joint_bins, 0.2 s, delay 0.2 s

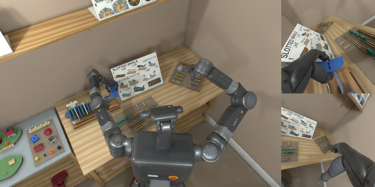R joints 112 38 -57 106 83 -115 63, 409 -157 516, 0 0 -100, 100 0 0, 96, tips 15 -12 123, 21 106 124, 4 106 125, -13 107 122, -28 104 102. L joints 79 34 -60 18 103 -87 -75, 587 396 156, -16 -9 -98, -54 84 1, 35, tips 15 -22 124, 24 -75 125, 7 -70 125, -10 -43 56, -22 -42 51. Torso joints 321. Base. Camera -366 35 1360, 61 9 -79, 8 -100 -4

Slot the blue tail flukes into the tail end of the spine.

128 128 128 128 128 128 128 255 128 128 128 128 128 128 128 128 128 128 128 128 128 128 128 126 133 129 137 128 128 133 47 129 124 128 128 129 128 127 133 127 128 128 128 128 128 128 128 128 128 128
